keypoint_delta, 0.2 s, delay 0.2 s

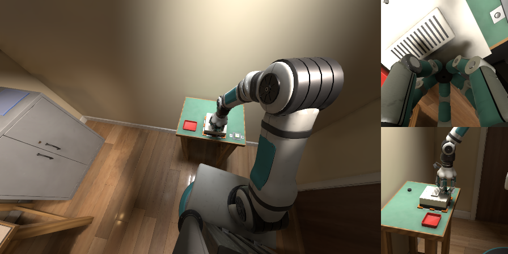R 177 745 435, 0 100 0, -16 0 -99, 19, tips 0 -19 146, 17 -6 146, 10 13 146, -10 14 147, -17 -6 146. Camera 834, 0 86 51, 100 0 0

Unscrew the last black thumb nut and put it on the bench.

R500496499498500485503500515t500505498i492500496m496494496r504492495l507503496
